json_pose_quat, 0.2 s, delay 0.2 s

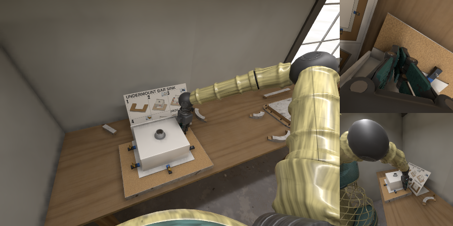R 690 -312 922, 1 0 -100, -97 -23 -1, 3. Base. Head -19 41. Camera 130 -28 1608, 71 -24 -66, -32 -95 0
{"arm": {"position": [0.690, -0.312, 0.922], "rotation": [0.001, -0.784, 0.621, -0.003], "gripper": 0.003}, "base": [0.000, 0.000, 0.000], "head": [-0.329, 0.720]}

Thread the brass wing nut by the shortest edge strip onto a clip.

{"arm": {"position": [0.691, -0.312, 0.921], "rotation": [0.006, -0.465, 0.885, -0.002], "gripper": 0.000}}
